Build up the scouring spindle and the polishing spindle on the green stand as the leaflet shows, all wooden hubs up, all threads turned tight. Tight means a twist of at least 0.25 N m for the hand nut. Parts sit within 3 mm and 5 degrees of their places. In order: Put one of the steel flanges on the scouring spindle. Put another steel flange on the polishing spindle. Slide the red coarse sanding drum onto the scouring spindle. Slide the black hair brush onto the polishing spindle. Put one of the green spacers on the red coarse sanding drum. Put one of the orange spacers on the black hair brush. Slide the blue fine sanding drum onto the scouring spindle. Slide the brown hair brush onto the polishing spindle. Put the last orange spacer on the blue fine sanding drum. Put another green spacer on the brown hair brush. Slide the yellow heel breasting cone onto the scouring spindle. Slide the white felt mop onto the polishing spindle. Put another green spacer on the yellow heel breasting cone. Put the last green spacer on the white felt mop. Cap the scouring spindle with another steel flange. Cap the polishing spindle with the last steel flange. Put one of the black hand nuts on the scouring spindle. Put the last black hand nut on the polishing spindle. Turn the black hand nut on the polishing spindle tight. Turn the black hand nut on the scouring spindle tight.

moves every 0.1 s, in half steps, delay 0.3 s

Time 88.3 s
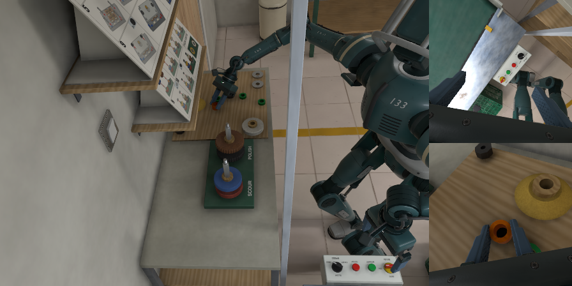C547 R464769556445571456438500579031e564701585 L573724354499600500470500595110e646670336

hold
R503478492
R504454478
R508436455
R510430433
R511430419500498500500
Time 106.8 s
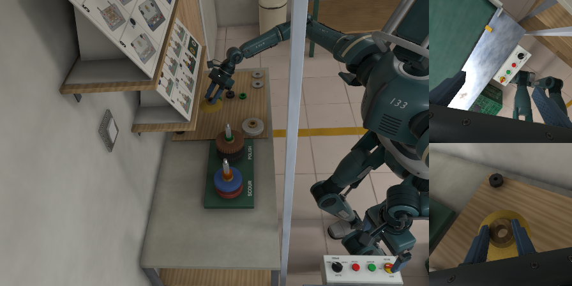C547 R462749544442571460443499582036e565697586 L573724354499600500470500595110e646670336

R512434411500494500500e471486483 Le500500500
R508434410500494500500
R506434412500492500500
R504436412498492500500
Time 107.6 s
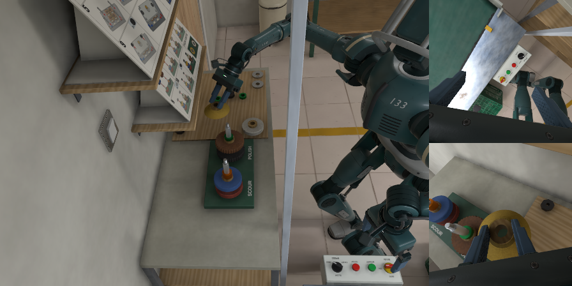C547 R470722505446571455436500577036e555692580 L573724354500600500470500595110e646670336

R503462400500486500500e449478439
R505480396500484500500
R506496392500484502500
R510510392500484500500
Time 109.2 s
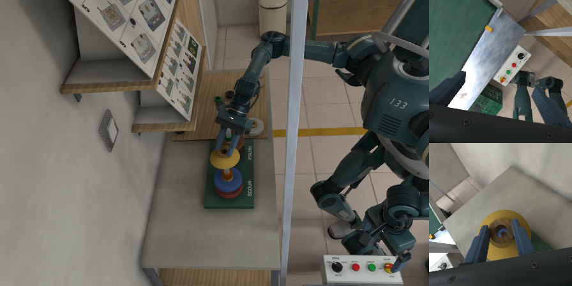C547 R476716441457571444420500561036e528687541 L573724354499600500470500595110e646670336

R500538498
R500540500
R500552500
R500556500
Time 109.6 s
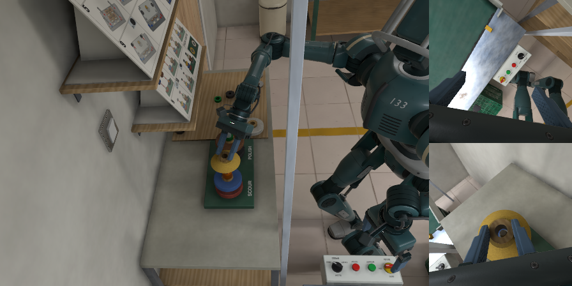C547 R476722441457571444420500560036e528688541 L573724354500600500470500595110e646670336

R500544500
R502524502500500500518
hold
R500502500
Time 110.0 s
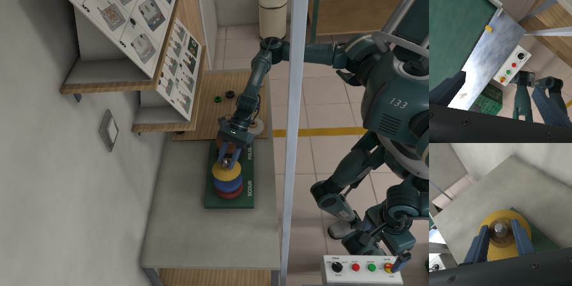C547 R476733441457571444420500561036e528693541 L573724354499600500470500595110e646670336

hold
hold
hold
hold
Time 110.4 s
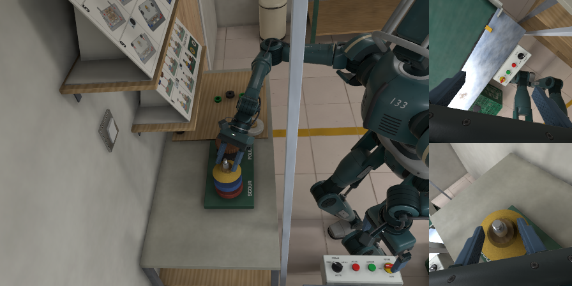C547 R476735441457571444420500561054e528694542 L573724354499600500470500595110e646670336

hold
R511488515
R525474534
R539470560
R547476579e539486582
R550486589500502500500e548490587
R550496593500504498500e557496585
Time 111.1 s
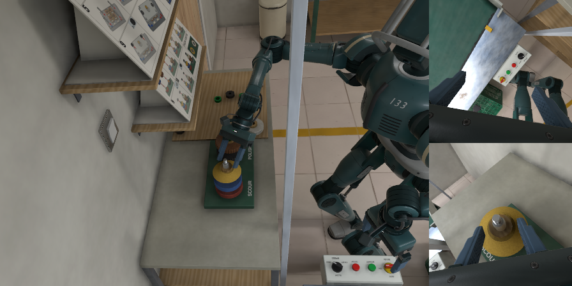C547 R479732444457571444420500561054e529693546 L573724354499600500470500595110e646670336

R548508595500506498500
R544514596500508498500
R535522598500512500500
R527528599500514500500
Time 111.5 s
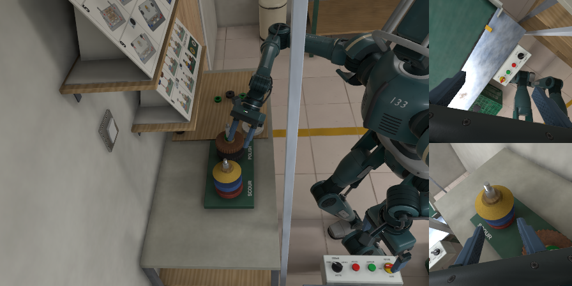C547 R489729463456571444422500562054e539692564 L573725355500600500470500595110e646670336

R523532600500516498500
R519534602502516498500
R517540600502512500500
R518548594500510500500
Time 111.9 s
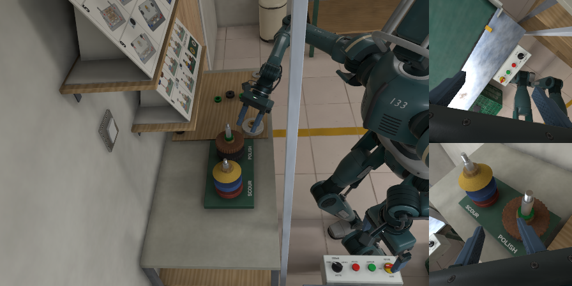C547 R497733484451570448427500568054e556694581 L573724354499600500470500595110e646670336

R518556586500508500500
R517560576500506500500
R513558553
R507548529
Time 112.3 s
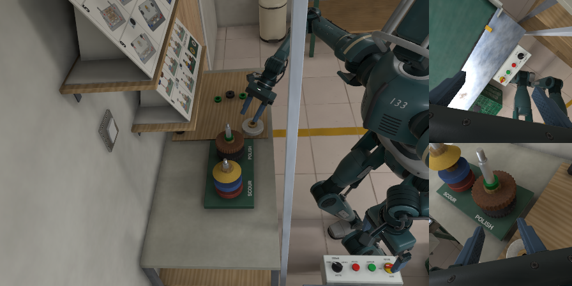C547 R501742506447571454434500575054e575695591 L573724354499600500470500595110e646670336

R503526510
R502508502
R500500500
hold
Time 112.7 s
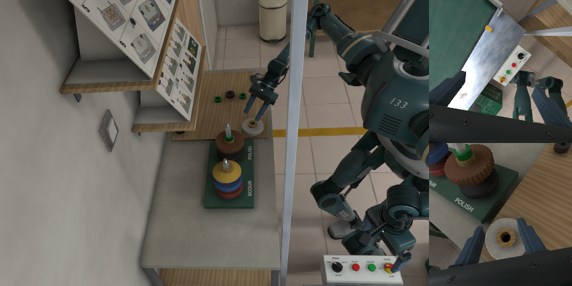C547 R503754518445570455436500577054e585694594 L573724354499600500470500595110e646670336

R500504500500502500500
R498522498500504500500
R498540498500506500500
R500542500
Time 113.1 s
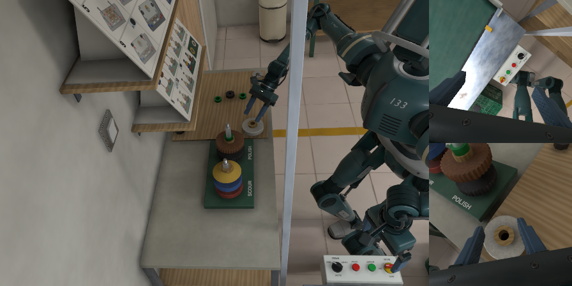C547 R504755518445571455437500577054e585694594 L573724354499600500470500595110e646670336

R500532500
R500518500
hold
hold
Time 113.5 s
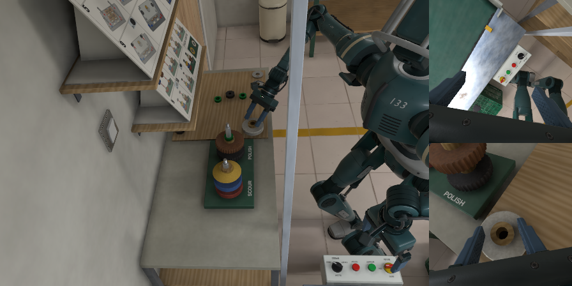C547 R503762518444571457439500579054e582695593 L573724354499600500470500595110e646670336

R500500500500500498460
R500500500500500500460
R500500500500500500460
R500500500500500500460
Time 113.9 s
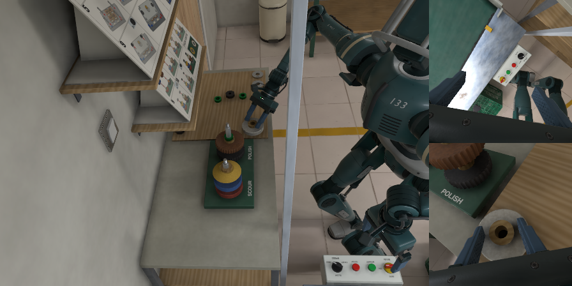C547 R503764518444571457439500579054e581695593 L573724354499600500470500595110e646670336

hold
hold
hold
hold
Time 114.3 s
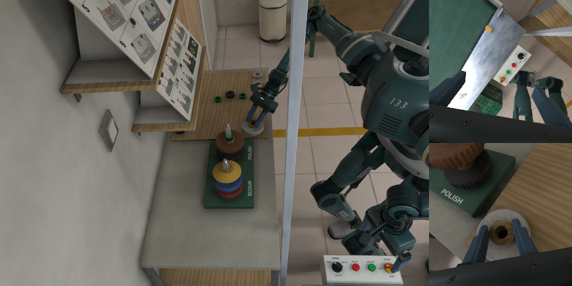C547 R503764518444571457439500579039e581695593 L573724354499600500470500595110e646670336

R500480498
R498456496
R493432487
R486416481
R480410472500502500500
R477410466500504500500
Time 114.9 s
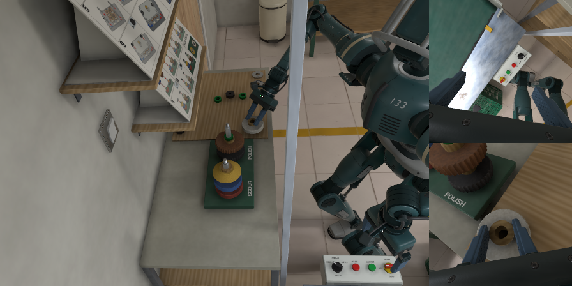C547 R503759518444571457439500579039e582694593 L573724354499600500470500595110e646670336

R473412461500506500500
R471414461500508500500
R468418457500510500500
R464422453500512500500e427484465 Le500500500
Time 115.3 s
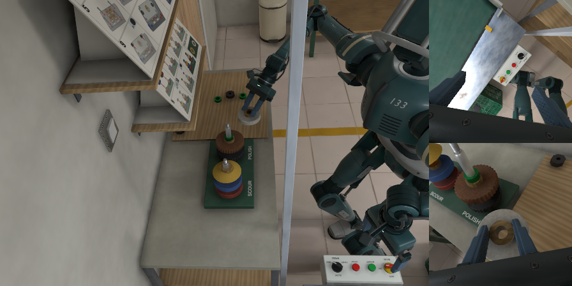C547 R499741512444571458440500580039e579694592 L573724354499600500470500595110e646670336

R459430446500512500500e422474457
R453438440500510502500
R450466433500508502500
R450488435
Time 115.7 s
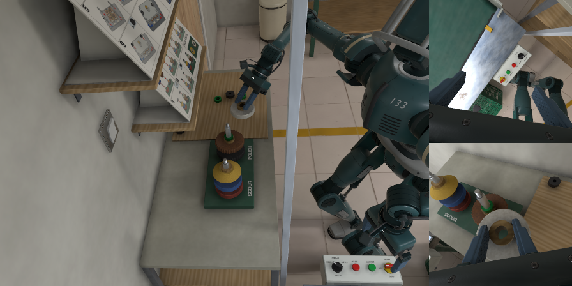C547 R493723503441571462446500584039e565693587 L573724355499600500470500595110e646670336

R460508448500502500500
R475516464
R487514483
hold
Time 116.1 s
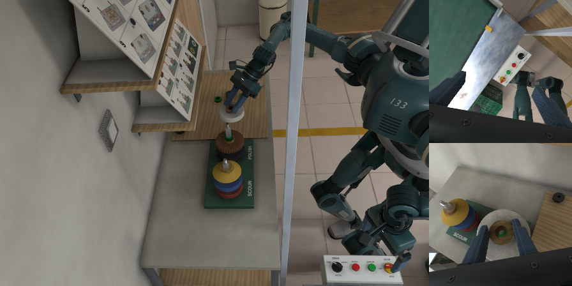C547 R482714489439571465451500587039e549688574 L573724354499600500470500595110e646670336

hold
hold
R500518498
R500536496
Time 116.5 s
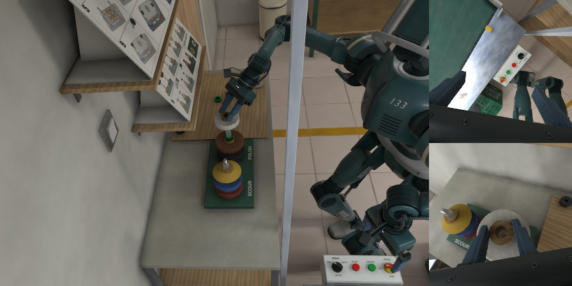C547 R479716484438571466451500587039e544689570 L573724354499600500470500595110e646670336

R500540496
R500536500
R502546500
R502556502
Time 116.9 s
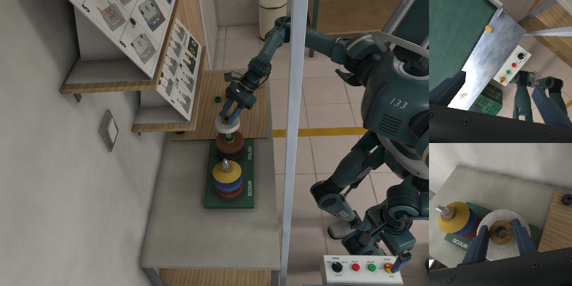C547 R479721483439571466451500587039e544690570 L573724354499600500470500595110e646670336

R500550500
R500534500500500500515
R500516500
Re498494500
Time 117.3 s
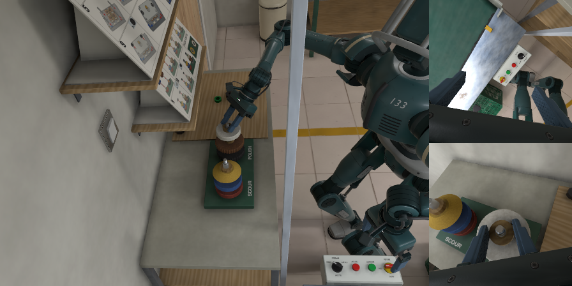C547 R479732483438571465451500587039e544694570 L573724354499600500470500595110e646670336

hold
hold
hold
R515486509
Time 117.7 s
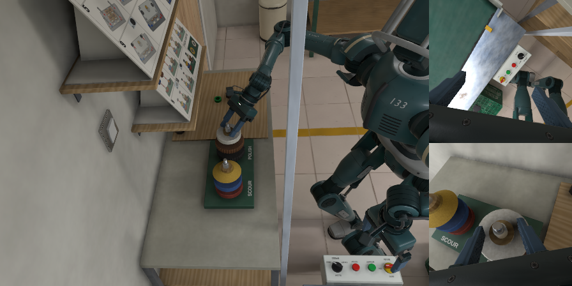C547 R479735483438571466451500587054e544695570 L573724354499600500470500595110e646670336

R532470523
R540466544
R538472564
R523490584500498500500
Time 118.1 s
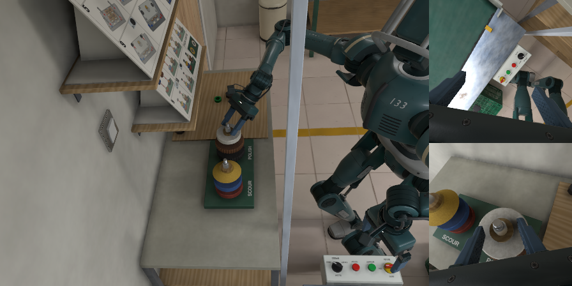C547 R481733485438571466451500587054e545694571 L573724354500600500470500595110e646670336

R503506599500496500500
R487518603500496498500
R479520603500496498496
R475522600500496500500
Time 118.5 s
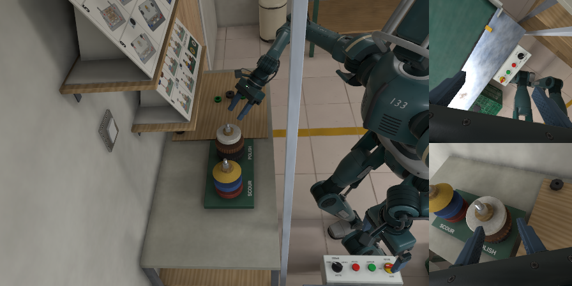C547 R487729500438571465451500587054e558693582 L573724354499600500470500595110e646670336

R473524602500494502496
R471528600500494500500
R469530598500494500500
R467532595500494500500
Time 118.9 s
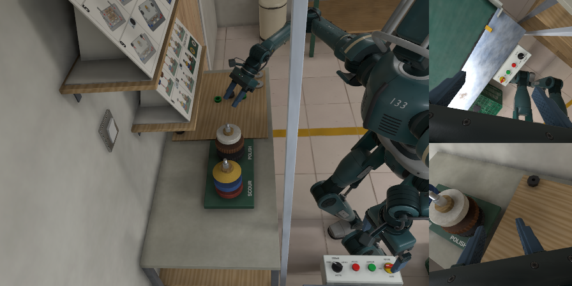C547 R482733522440571463448500585047e573694590 L573724354499600500470500595110e646670336

R467536595500494500500
R470544592502494500500
R470550588502494502500
R473558582
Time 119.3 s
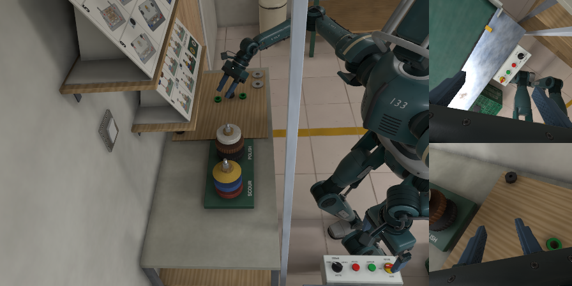C547 R475740544442571460444501583047e578694592 L573724354499600500470500595110e646670336

R475560574
R483556553
R491546529
R497528512
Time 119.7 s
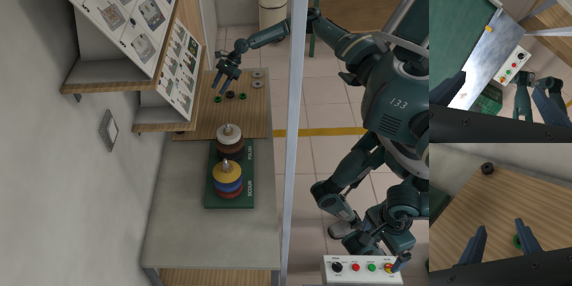C547 R469752563443571458441500581047e574695591 L573724354499600500470500595110e646670336

hold
hold
hold
hold
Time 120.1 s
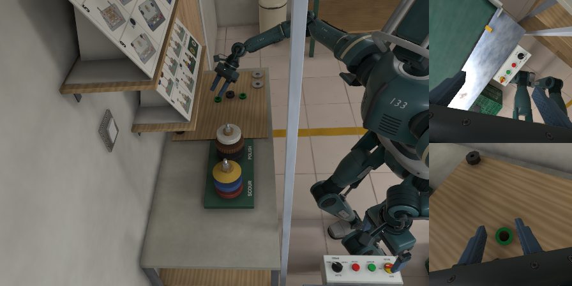C547 R467760568443571458441500581047e570697589 L573724354499600500470500595110e646670336

R500520498500496500500
R502542498500494500500
R502546500
R500534500500498500500
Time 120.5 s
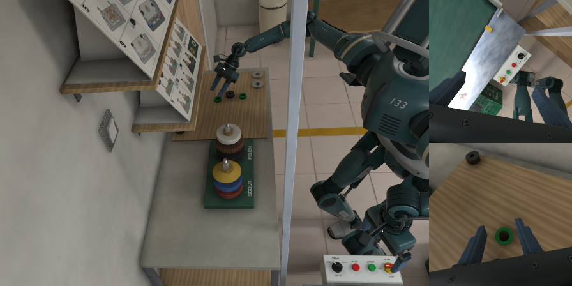C547 R467760568443571458441500581047e570697589 L573724354499600500470500595110e646670336

R500518500
hold
hold
R500500500500500500460
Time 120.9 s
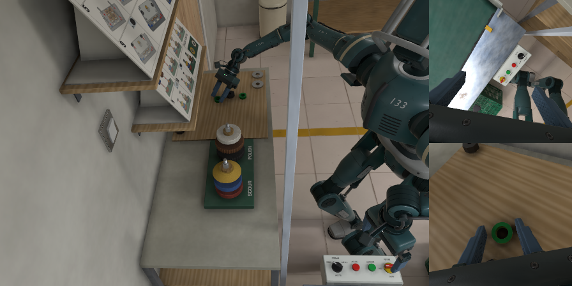C547 R467769568444571456438500579047e567700587 L573724354499600500470500595110e646670336

R500500500500500500460
R500500500500500500460
R500500498500500500462
hold
hold
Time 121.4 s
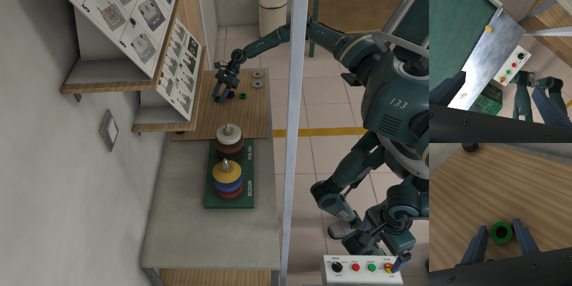C547 R467769568444571457439500579038e566700587 L573724354499600500470500595110e646670336

hold
hold
R501480490
R504456476
R504440452
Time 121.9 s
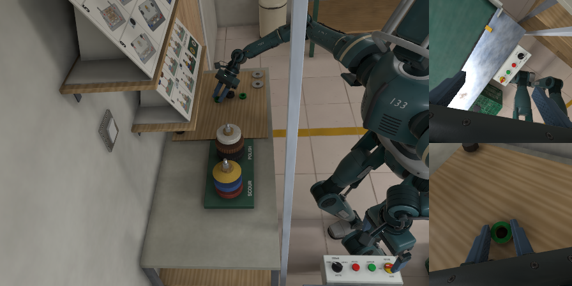C547 R467769568444571456439500579033e566700587 L573724354499600500470500595110e646670336

R506436428
R506438414
R504440408500498500500
R502444406500496498500
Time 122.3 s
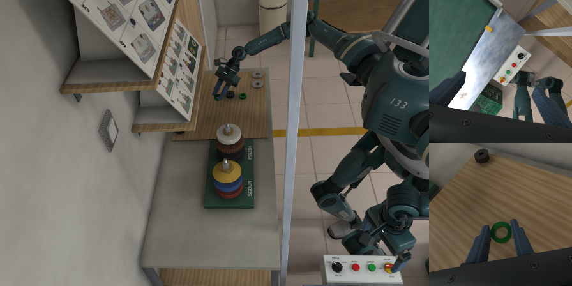C547 R468759560444571457439500579033e570697589 L573724354499600500470500595110e646670336

R501446404498496498500
R497448403498496500500
R495450401500494500500
R493452401500492500500
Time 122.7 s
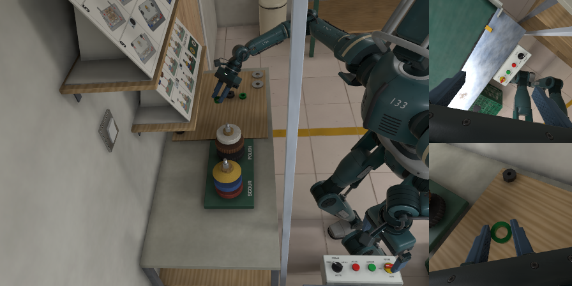C547 R469746540445571456437500578033e570696589 L573724354499600500470500595110e646670336

R491452401498492500500e450490471 Le500500500
R493454401498492500500e449486467
R495454399500492500500
R499458398500490500500
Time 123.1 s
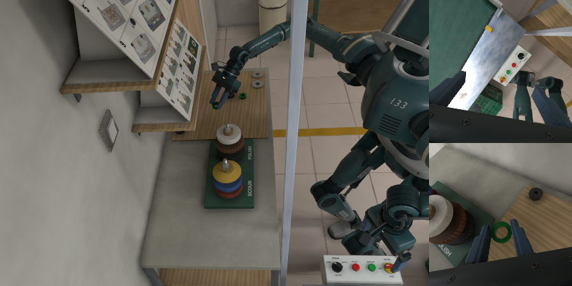C547 R468735519447571453434500575033e563696585 L573724354499600500470500595110e646670336

R505462396500488500500
R511464397500488500500
R517468395500488500500e454484452
R519474395500490502500e456478448
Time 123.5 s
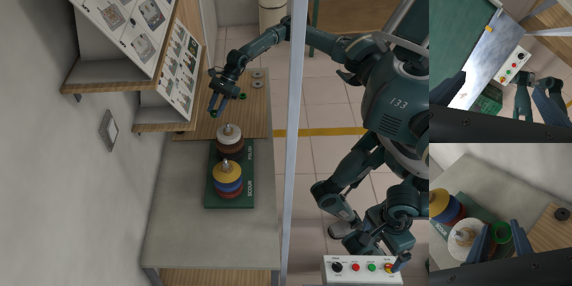C547 R468726497451571450429500570033e551693577 L573724354499600500470500595110e646669336

R521478395500492500500
R519482395500492500500
R516484393
R512498393498496500500
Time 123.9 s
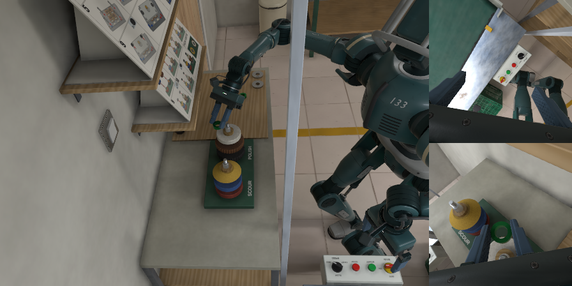C547 R472719474455571446423500564033e541690566 L573725355500600500470500595110e646669336

R511510399500496500500
R509520422
R505522448
R500514474
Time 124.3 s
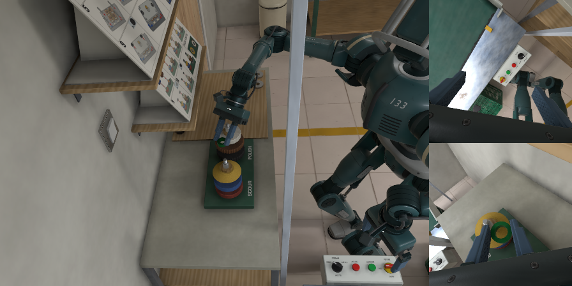C547 R475718450457571444421500561033e532687551 L573724354499600500470500595110e646670336

hold
hold
hold
R500514500
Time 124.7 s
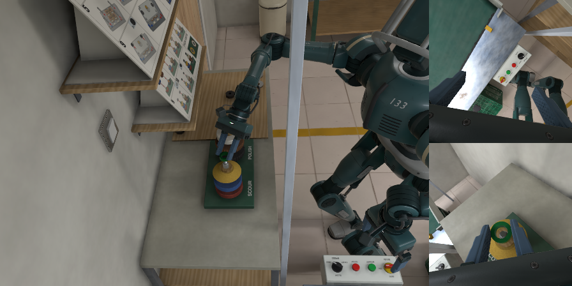C547 R476721440457571444420500561033e528688541 L573724354499600500470500595110e646670336

R500528500
R500532500
R502528500e500508502
R502528500e500502500
R500526502e500504500
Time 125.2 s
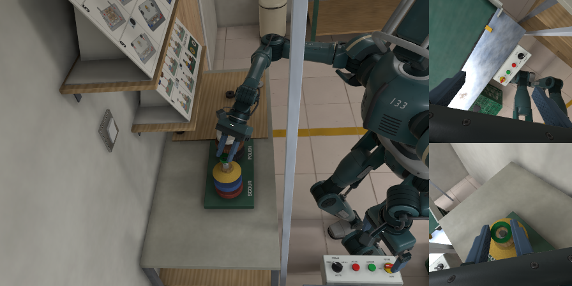C547 R476724440458571444420500560033e528690541 L573724354499600500470500595110e646670336

R500524502e500514502
R502518500500500500515e500512502
Re500504500
R500504500
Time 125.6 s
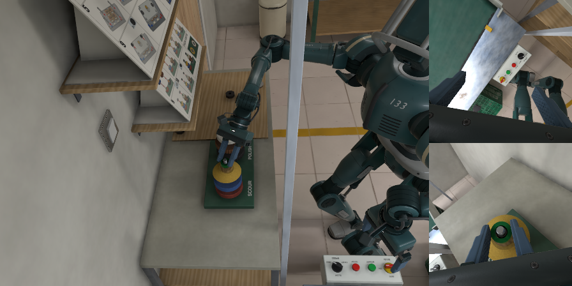C547 R476730440457571444420500560033e528691541 L573724354499600500470500595110e646670336

hold
hold
hold
R513486517
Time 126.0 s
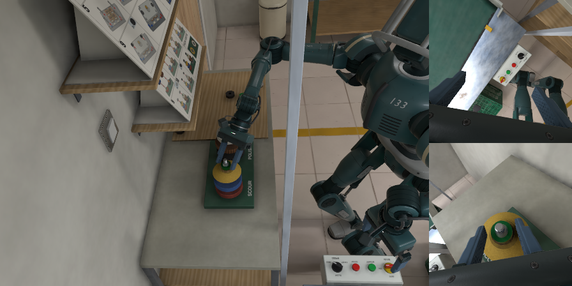C547 R476733440457571444420500560048e528693541 L573725354500600500470500595110e646670336

R525474536
R539472560
R549480579
R550490591500504498500
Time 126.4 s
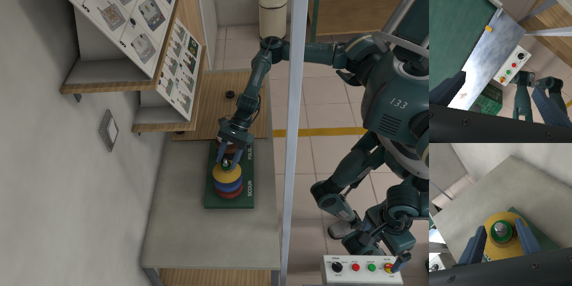C547 R477732442457571444420500560048e528692543 L573724354499600500470500595110e646670336

R548500597500506498500
R541508600500508500500
R535514604500512500500e575502583
R529518605500514498500
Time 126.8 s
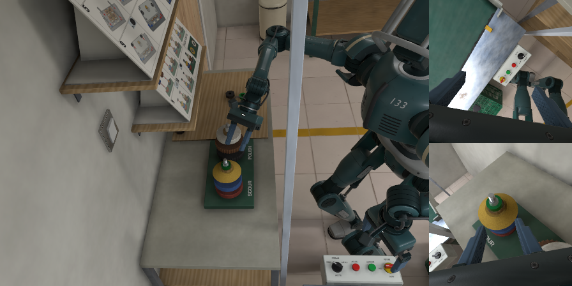C547 R487727458456571444421500562048e536691559 L573724354499600500470500595110e646670336

R523518606500514498500
R516520608500516498500
R510520607500518500500
R506522607500518500500
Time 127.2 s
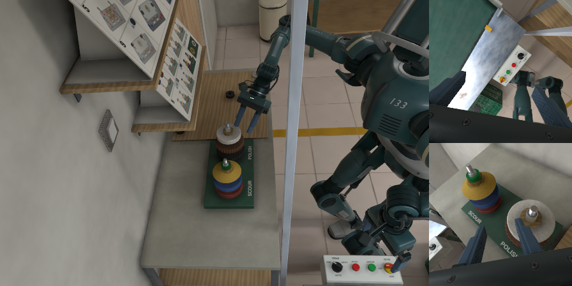C547 R494729480452570448427500568048e552692577 L573724354499600500470500595110e646670336

R504522609502518500500
R504520609502520500500
R502520609500520498500
R500524608500518498500
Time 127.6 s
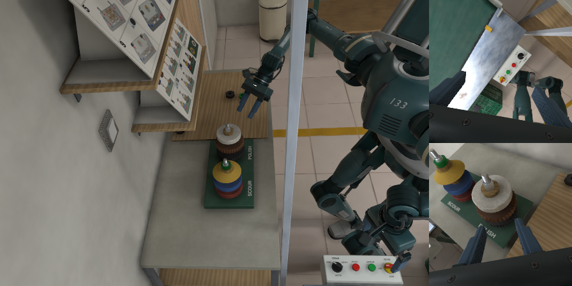C547 R497734504445570454436500577048e572694590 L573724354499600500470500595110e646670336

R498526608500518500500e567504510 Le498500500
R498528608500518500500e560506507
R497530606500516500500e550502504
R499536604500516500500e540498500
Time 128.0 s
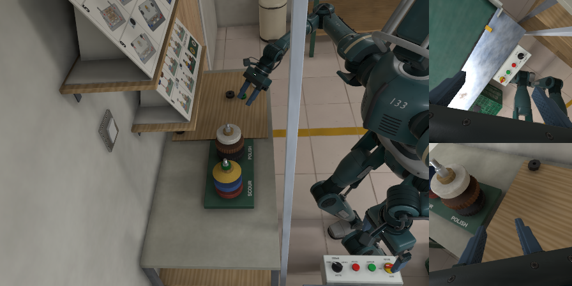C547 R497738528440571463448500585048e589694595 L573724354499600500470500595110e646670336

R499540602502514500500e532498501
R499548596502510500500e520500502
R498556584500508500500e510502501
R499556558500506500500e500504500 Le500502498
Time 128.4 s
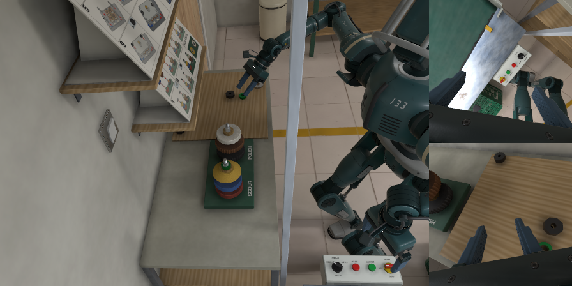C547 R496746554435571471460500592048e602694596 L573724354499600500470500595110e646670336

R501546532
R501526512
hold
hold
